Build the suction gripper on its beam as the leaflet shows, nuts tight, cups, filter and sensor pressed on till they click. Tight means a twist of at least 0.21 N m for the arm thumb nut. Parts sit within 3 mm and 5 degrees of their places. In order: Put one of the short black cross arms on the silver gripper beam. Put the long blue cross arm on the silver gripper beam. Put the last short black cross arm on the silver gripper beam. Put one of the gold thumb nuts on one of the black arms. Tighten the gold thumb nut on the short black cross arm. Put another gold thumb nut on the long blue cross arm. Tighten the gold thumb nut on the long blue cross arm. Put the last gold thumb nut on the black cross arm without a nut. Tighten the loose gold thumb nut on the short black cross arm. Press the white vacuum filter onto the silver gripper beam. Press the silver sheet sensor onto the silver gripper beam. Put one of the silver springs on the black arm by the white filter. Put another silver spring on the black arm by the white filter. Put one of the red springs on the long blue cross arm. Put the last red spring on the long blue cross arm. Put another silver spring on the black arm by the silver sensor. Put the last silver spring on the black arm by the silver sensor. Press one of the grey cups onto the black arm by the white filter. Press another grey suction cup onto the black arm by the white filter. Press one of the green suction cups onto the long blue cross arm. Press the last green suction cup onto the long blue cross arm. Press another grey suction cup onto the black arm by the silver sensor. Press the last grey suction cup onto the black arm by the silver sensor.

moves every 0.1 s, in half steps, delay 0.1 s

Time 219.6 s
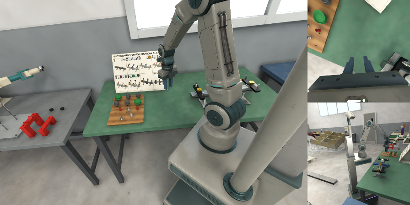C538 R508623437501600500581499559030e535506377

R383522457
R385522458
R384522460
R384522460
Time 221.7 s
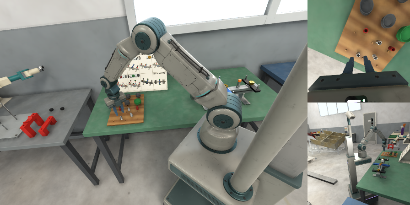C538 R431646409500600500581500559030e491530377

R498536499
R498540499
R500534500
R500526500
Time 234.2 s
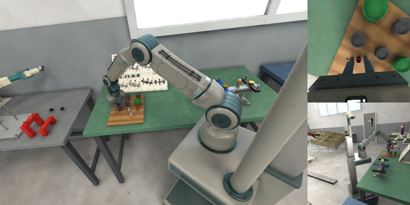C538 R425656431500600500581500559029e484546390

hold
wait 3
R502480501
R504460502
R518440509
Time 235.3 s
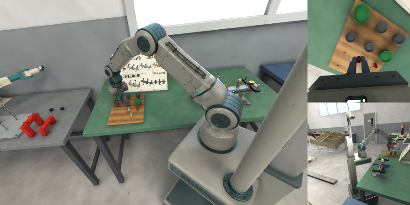C538 R431643433500600500581500559014e493535389

R611472547
R614480544
R615484542
R617484538
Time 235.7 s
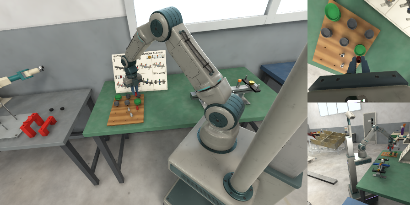C538 R457635444499600500581501559014e507525392

R615486538
R616486536
R617486534
R618486532
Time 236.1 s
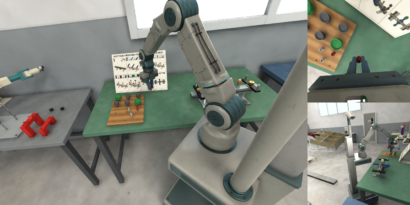C538 R483632452499600500581501559014e520518394

R620486529
R621486527
R621486527
R622486525
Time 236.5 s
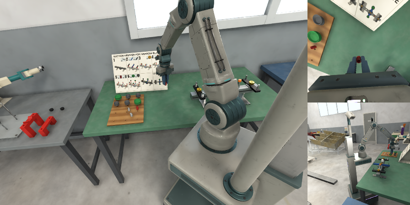C538 R505629458499600500581501559014e532514394

R622486521
R621486518501500498500
R622486516
R622486516
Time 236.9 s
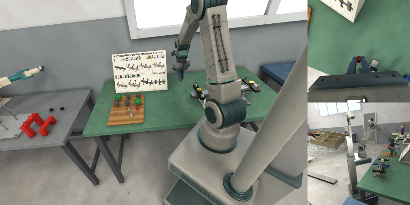C538 R535626463500600500581500559014e543512395

R623486514
R623486510
R622486507
R622486507
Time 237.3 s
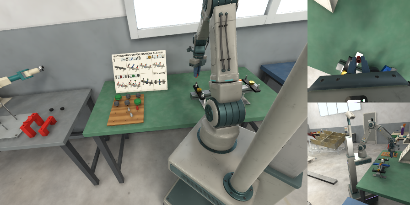C538 R561623466500600500581500559014e552512395

R618488505
R606492504
R587496501
R561506499
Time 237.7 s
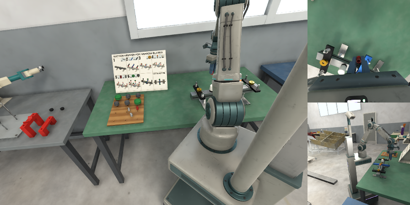C538 R586620467500600500581500559014e561513397

R537514498
R516510499
hold
R500500500
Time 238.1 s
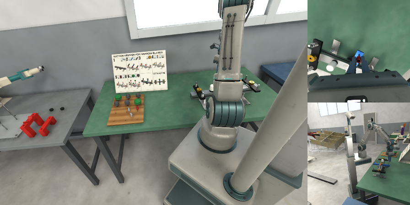C538 R595622467500600500581500559014e565515399

hold
hold
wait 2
R502500496
R505500494
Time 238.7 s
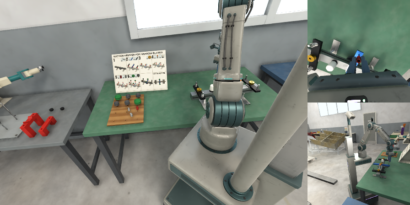C538 R595622467500600500581500559014e565515400

R509502491
R508504493
R504506496
R501510498
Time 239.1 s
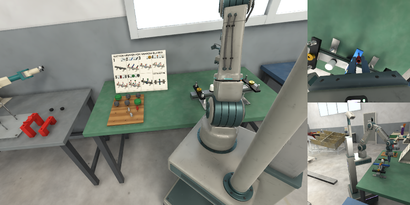C538 R597623465500600500581500559014e566514399

R501512498
R500512500
R500512500
R498512499
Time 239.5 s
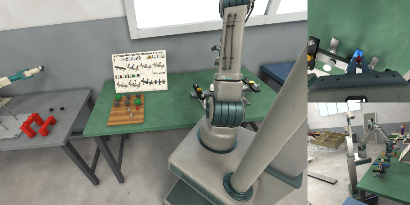C538 R597625465500600500581500559014e566515400

R500512500
R500510500
R500510500
R500512500
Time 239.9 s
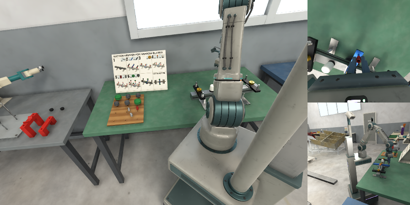C538 R597627465500600500581500559014e567516401

R500512500
R500510500
R500510500
R500512500
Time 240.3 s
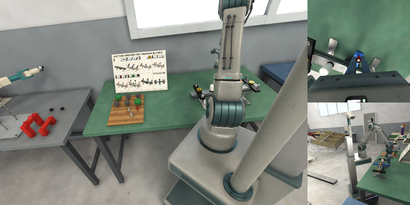C538 R597630465500600500581500559014e567517402

R500512500
R500510500
R500510500
R500512500
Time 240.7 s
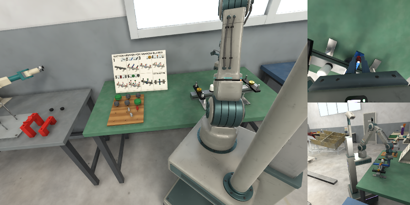C538 R597632465500600500581500559014e567518404

R500512500
R500500500
hold
hold
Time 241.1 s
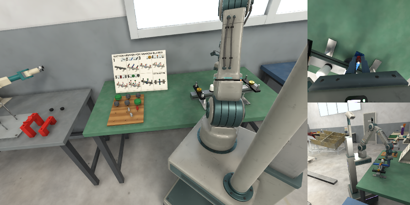C538 R597633465500600500581500559014e567518404

hold
hold
hold
R500500500500500500515
hold
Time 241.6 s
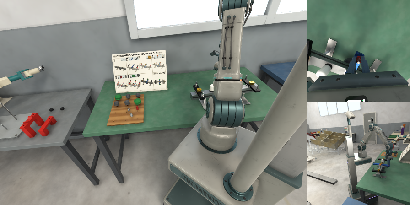C538 R597633465500600500581500559014e567518404

hold
hold
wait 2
R500480500
R496460498
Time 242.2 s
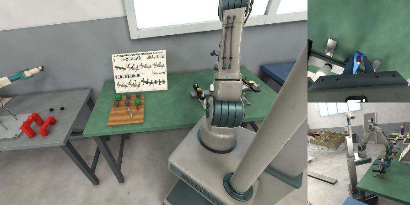C538 R597633465500600500581500559029e567518404

R485442499
R466438501500502500500
R430450501
R398470498500504500500
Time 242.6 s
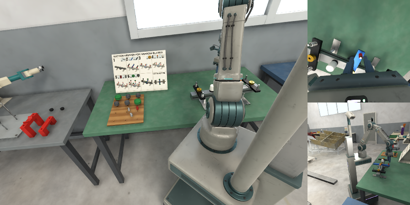C538 R594622465500600500581500558029e564514398

R379490496500506500500
R376504494500506500500
R375512491500506500500
R374516488499506502500
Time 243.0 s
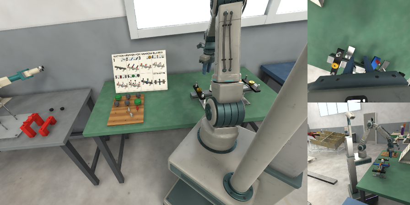C538 R569619464500600501583499555029e555510393

R375520482499506502500
R377522481500506500500
R377520479500506500500
R376520476499508502500
